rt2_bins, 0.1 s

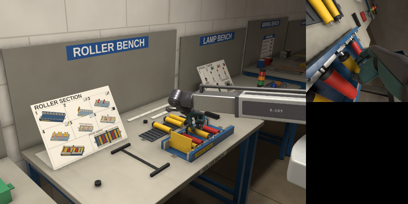R 617 50 69, -38 -2 -93, 5 -100 1, 25, tips 15 26 122, 24 67 123, 6 66 123, -8 28 64, -17 31 56. Base. Camera -115 1110 704, 66 -66 -35, -70 -71 1

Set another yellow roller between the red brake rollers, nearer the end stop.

0 128 128 123 129 130 128 226 128 127 128 128 128 128 128 128 128 128 128 128 128 128 128 128 128 128
